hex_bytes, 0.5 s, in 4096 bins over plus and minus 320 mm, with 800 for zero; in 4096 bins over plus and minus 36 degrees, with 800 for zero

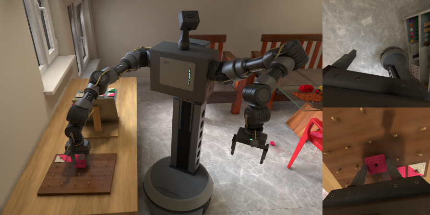R -396 894 955, 0 100 0, -100 0 -4, 55. L 373 718 813, 0 100 0, -88 0 47, 110. Base. Camera 947, 1 51 86, 100 -1 0

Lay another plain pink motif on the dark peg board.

7FD7FE876800800800693800800800800800800000800800800
